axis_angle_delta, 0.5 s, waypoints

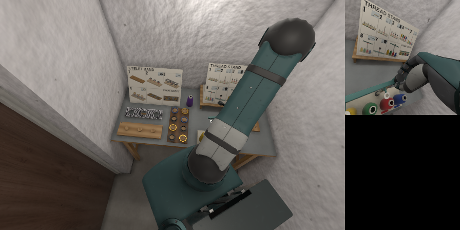R 274 -371 308, 11 5 -99, 30 -95 -1, 22, tips 12 27 124, 22 64 125, 4 63 125. Base. Camera 1 143 1073, 46 -23 -86, -44 -90 0

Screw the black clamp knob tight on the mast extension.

position: 0.0 0.0 -0.1; rotation: 0.63 -0.78 0.06 0.2; gripper: 3.1; thumb: 0.3 -0.3 0.0; index: -0.1 0.7 0.0; middle: 0.0 0.8 0.0
base: 0.0 0.0 0.0
